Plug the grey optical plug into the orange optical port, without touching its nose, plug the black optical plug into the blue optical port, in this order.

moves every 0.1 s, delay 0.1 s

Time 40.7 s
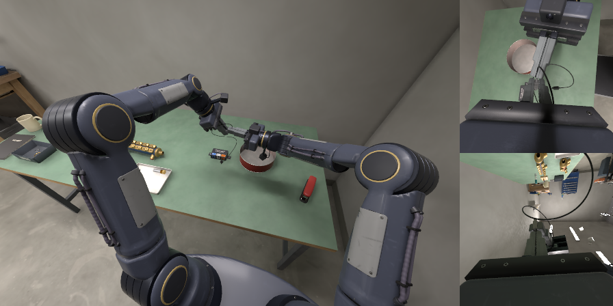C547 R498608381409502541459502409001e576565296 L496613383550585514482526405009e445544302

hold
hold
R501499499
hold
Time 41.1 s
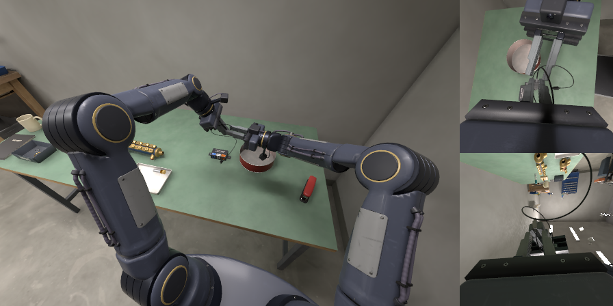C547 R498608381409502541459502409022e576565296 L496613383550585514482526405009e445544302

Re496499501
Re487495500
Re480492499
Re477493499
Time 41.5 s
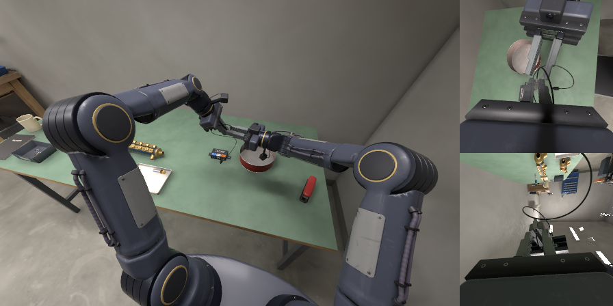C547 R498609381409502541459502409022e573564296 L496613383550585514482526405009e445544302

Re477494500
Re477495500
R502499498500500500512e480496499
R509499495e492496497
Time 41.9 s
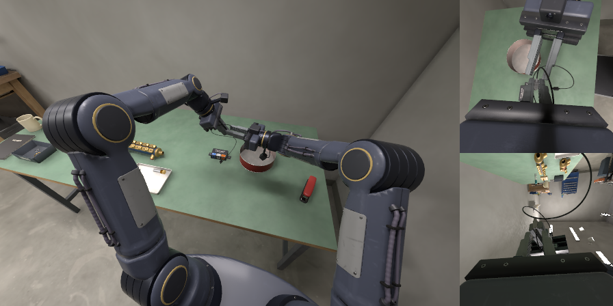C547 R498608381409502541459502409022e564561295 L496613383550585514482526405009e445544302

R518499490
R527499485
R529503481501501497500 L501499499499500500500
R524508477503504488500 L500499499498502501500
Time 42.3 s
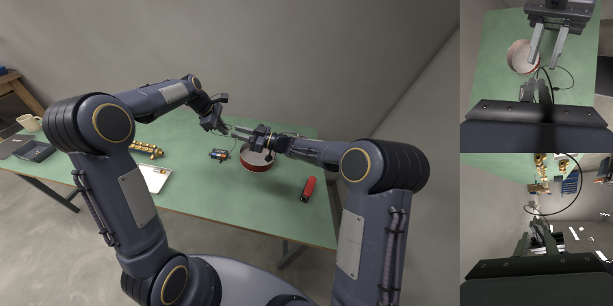C547 R505608378409502541459502409034e564559293 L496613383550585514482526405009e445544302

R513514474506506479500 L500500498496504502500
R500518473508507472500 L500500497494506503500
R490521476509507469500 L500499498493507503500
R482522479510505467500 L500500499492508504500
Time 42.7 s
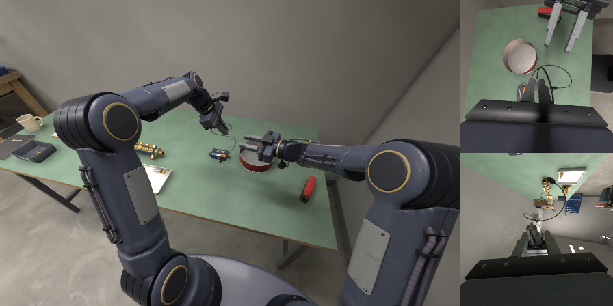C547 R511614368416522549455521413034e564549281 L496613383548587506476520405009e447545305

R478521483511503467500 L500500499492508504500
R477519487511502467500 L501500499492508504500
R477518489511501467500e465492483 L500499498493507503500
R479517492511500467500e459496486 L500499498494506503500
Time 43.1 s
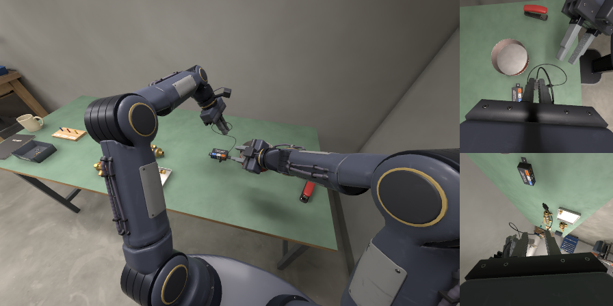C547 R502623361436549559468553421034e555542270 L496613383543590490464507407009e451550313

R481516496511499467500 L500499498496504502500
R484514498511499468500
R486513498512498467500
R489510498512497467500
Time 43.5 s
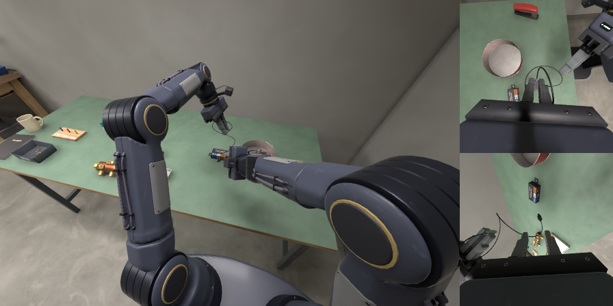C547 R494630359462563568501573432034e535541264 L496613383540590482459500409009e453553317

R491508499511498468500
R493508499511498468500
R494506498510498470500
R495504496508499475500 L501499499
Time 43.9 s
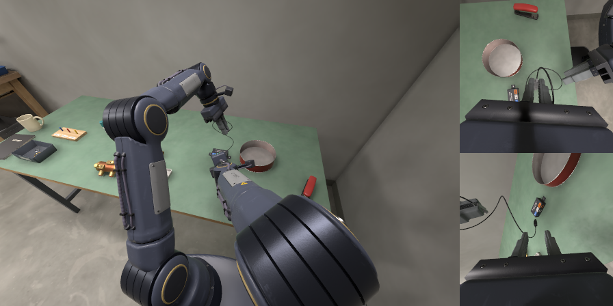C547 R490635359491562577540574445034e513548256 L496613383540590482459500409009e454553317

R496502496506499483500
hold
R500500499501500498500
R501500499
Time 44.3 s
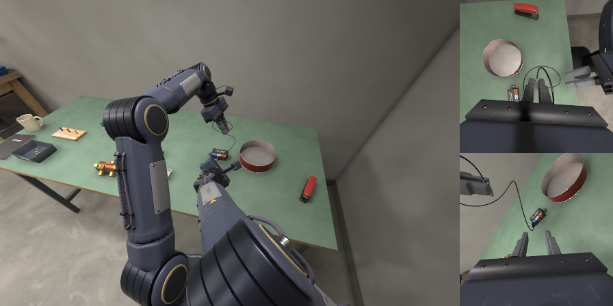C547 R488636359505556583560565453034e504553253 L496613383540590482459500409009e454553317

hold
hold
hold
hold
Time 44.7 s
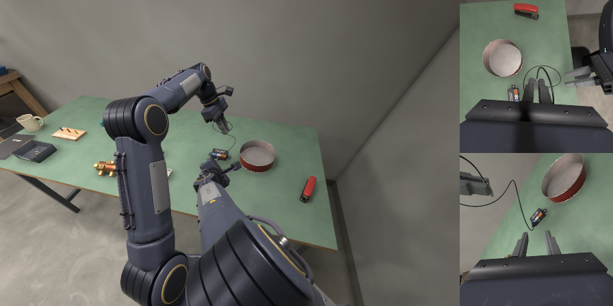C547 R488636359505556583559565452034e504553253 L496613383540590482459500409009e454553317

hold
hold
hold
hold
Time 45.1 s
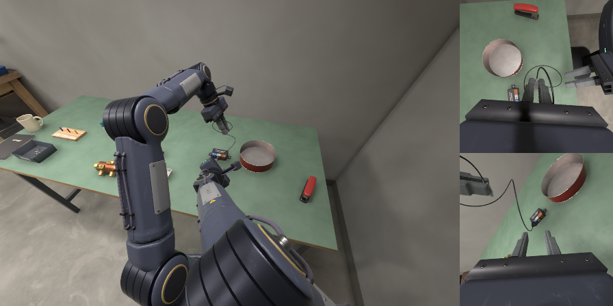C547 R488636359505556583559565452034e504553253 L496613383540590482459500409009e454553317

hold
hold
R498501509503504499495
R496503518505507499500
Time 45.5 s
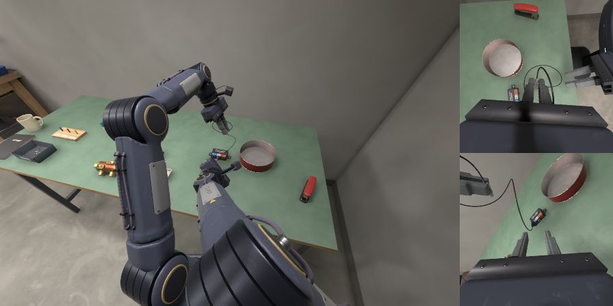C547 R488636359505556583559565452034e504553253 L496613383540590482459500409009e454553317

R498507519503506499500
R501508516
R503508515
R503508514
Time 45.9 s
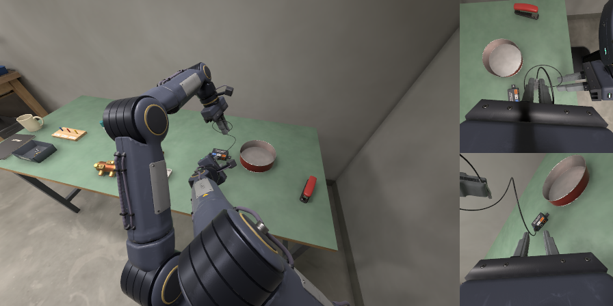C547 R487639366512553584556566451029e500559259 L496613383540590482459500409009e454553317

R502505508
hold
hold
hold
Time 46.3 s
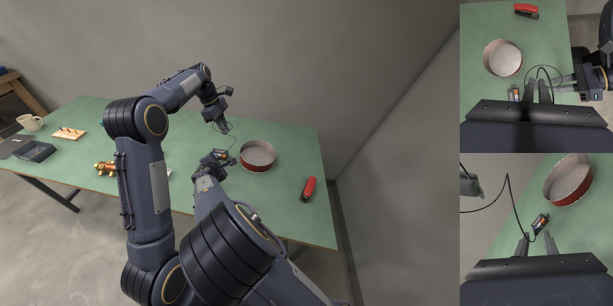C547 R488641371512552584557566451029e499562262 L496613383540590482459500409009e454553317

hold
R501500501500500499495
R501502503500500498500
R501503505499501497500
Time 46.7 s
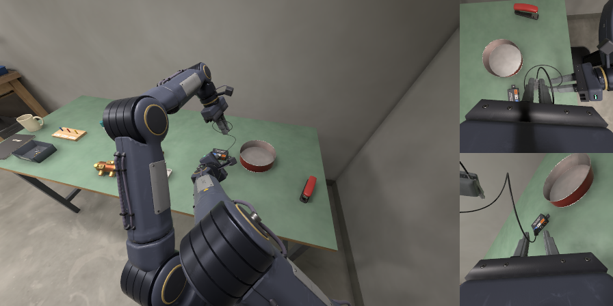C547 R488642371513552584557566451029e499562263 L496613383540590482459500409009e454553317

R500502505499501497495
R501502505500501497500
R501502504500501498496
R501501502
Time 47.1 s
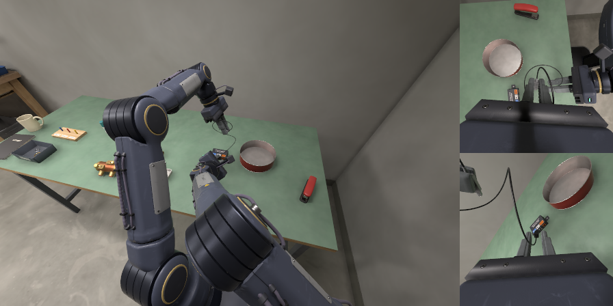C547 R488643374516552584559562449016e499563266 L496613383540590482459500409009e454553317

hold
hold
R500499499500500499495
hold
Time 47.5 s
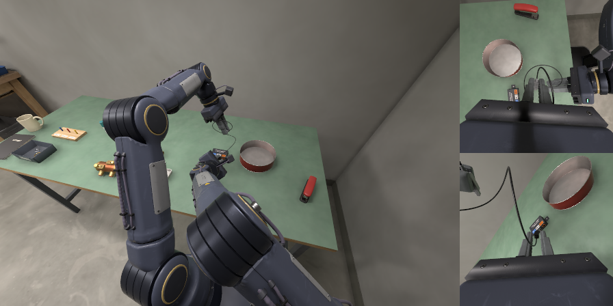C547 R488643374517553583559562449011e500564267 L496613383540590482459500409009e454553317

R501499499500500500497
hold
R501499498500500500497
hold
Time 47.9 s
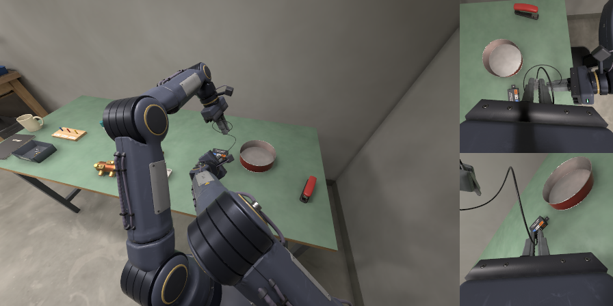C547 R488643374517553583560562449004e500564268 L496613383540590482459500409009e454553317

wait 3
R501499499500500501505
hold
R501499499
hold
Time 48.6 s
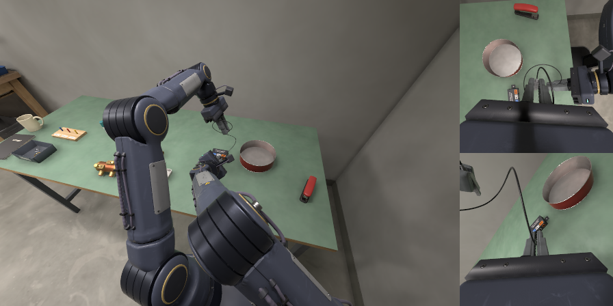C547 R488643374517553583559562449004e500563268 L496613383540590482459500409009e454553317

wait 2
R503501495498500505500 L499503500502505501500
R506503491495501510500 L496508501505510503500
R509505487492502517500 L494515503509515504500e498503504
R511505484490502522500 L492519504511519505500
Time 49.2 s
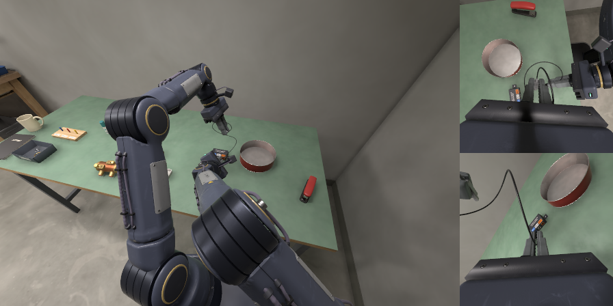C547 R489644373513557581555564446004e502561268 L495615383537591482453502412009e454553318

R511505483490503524500 L490520505512521506500
R511505483490504525500 L490520505512522507500
R510504484490504524500 L491520505512522506500
R509502485491504524500 L492521505512521506500
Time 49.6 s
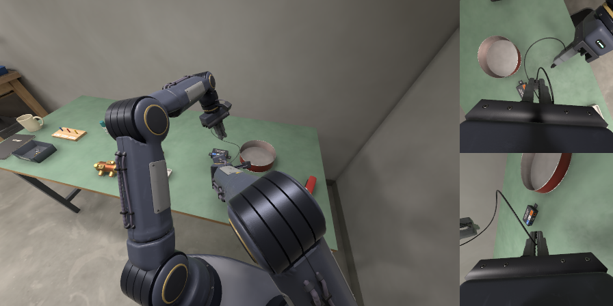C547 R493647366495569572529570435004e515553269 L491624386525596489428511431009e454554318

R509501486492505525500 L492525505512521506500
R508501487493505525500 L494530505512521506500
R507500490493506525500 L495536504512521506500
R507499491494507525500 L496541503512521506500
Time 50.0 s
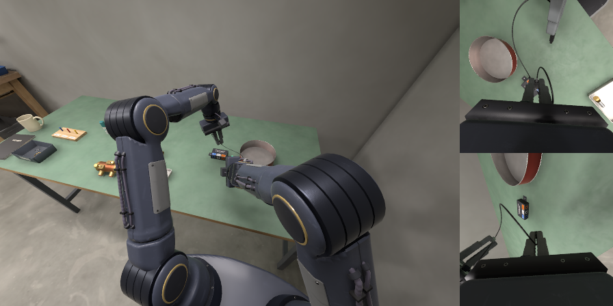C547 R496648361474572564499566425004e528548272 L488635389515599499410513459009e453554318

R507497493495507525500 L497544503512521506500
R507496494496508525500 L497546503512522506500
R507495497496508525500 L498544503512521505500
R507495499497508525500 L499543503512520505500
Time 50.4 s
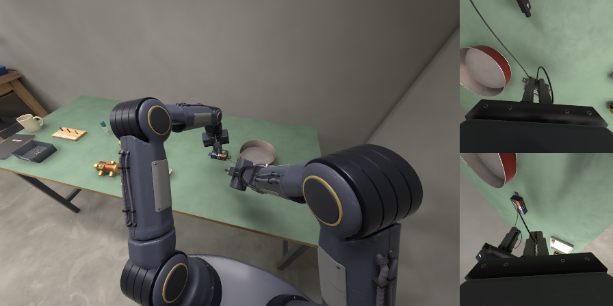C547 R499647358456564563468554422004e537547275 L486654391508599513401509492009e454556321

R507494501498509525500 L499542505510519505500
R506493503499509525500e511508514 L500538507508515504500
R506492505500509525500e510510516 L502534510505508502500
R507492507500510524500e510511517 L503529513
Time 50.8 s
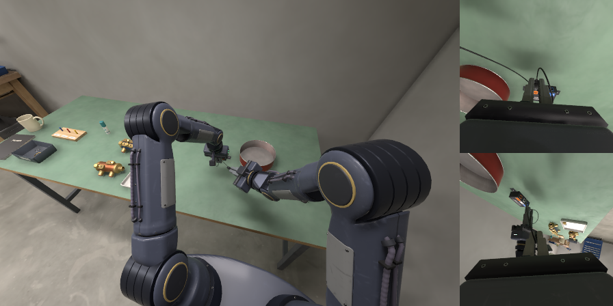C547 R501644359443547567441534427004e544549281 L485672393507597525402501520009e456562327

R509491508501511524500e510513518 L504524515
R508491508502510523500e509514518 L504518515
R507492507502508519500e507513516 L503510511
R505494505501506514500 L502505508
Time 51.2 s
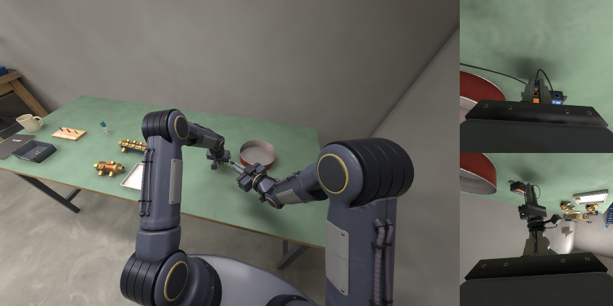C547 R505641363441526577423510437004e549554288 L487683399507596526402501522009e459571334

R503496502501503508500
hold
hold
hold
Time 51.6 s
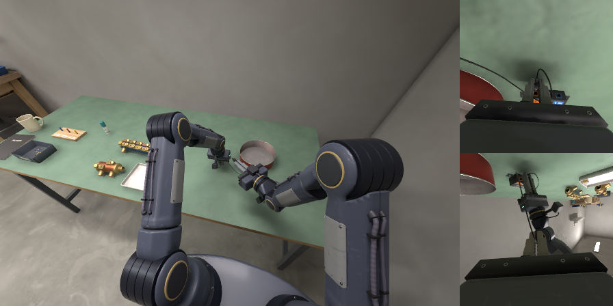C547 R506640364443517580419500442004e550556291 L487685402507596526402501522009e459573335

hold
hold
L501499501
L501498503501501501500
L501498504
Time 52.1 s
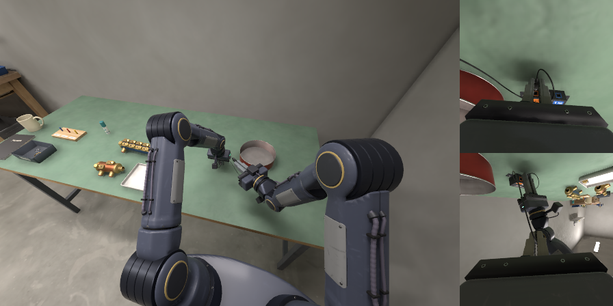C547 R506640364442517580419500442004e550556291 L487685402507596526402501522009e459573335

L502498505
L502499505
L502499505
L501499505
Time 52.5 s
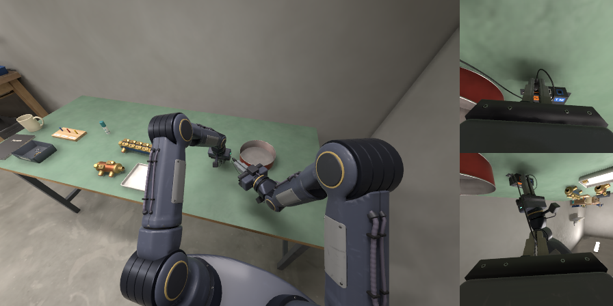C547 R506640364442517580419500442004e550556291 L488685404506596527403500523009e460575336

L502498506
L502498507
L503498509
L503498509
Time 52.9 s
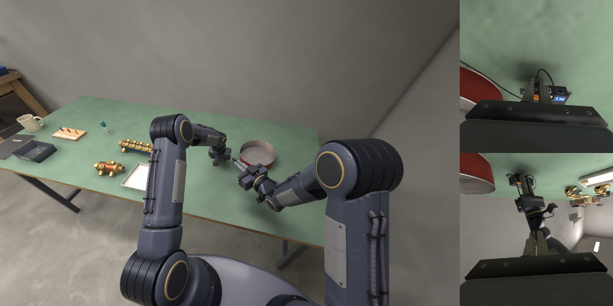C547 R506639365443517580419500442004e550556291 L488685406506597525403500523009e460576337

L503498509
hold
hold
L502498503
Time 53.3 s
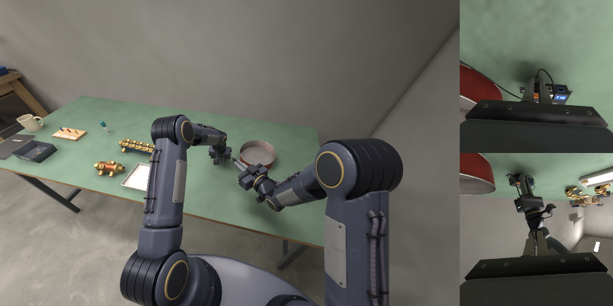C547 R506640365443517580419500442004e550556291 L488685407506597525403500523009e461577338

L501498501
L501498499
L500498497
hold
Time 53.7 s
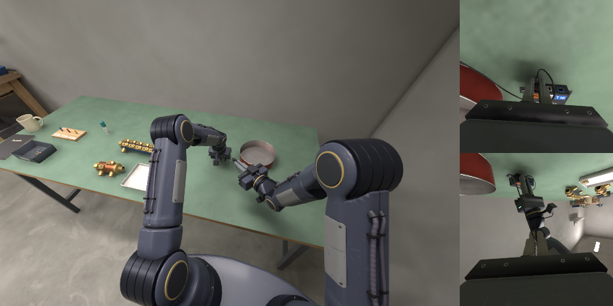C547 R506640365443517580419500442004e550556291 L488685406506596527403500523009e460576337

R500499498 L500498497500501500500
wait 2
L501498498500500500510
L501498499500500500513
hold
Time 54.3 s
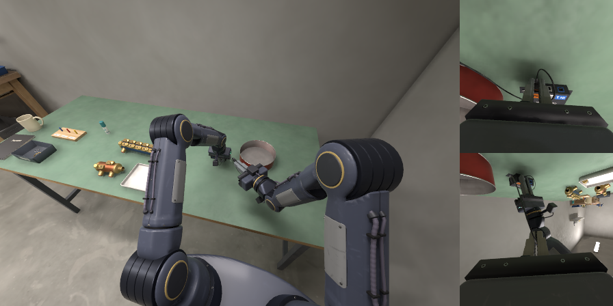C547 R506640364442517580419500442004e550556291 L488685406506596527403500524009e460576337

hold
hold
L500498499
L500490498
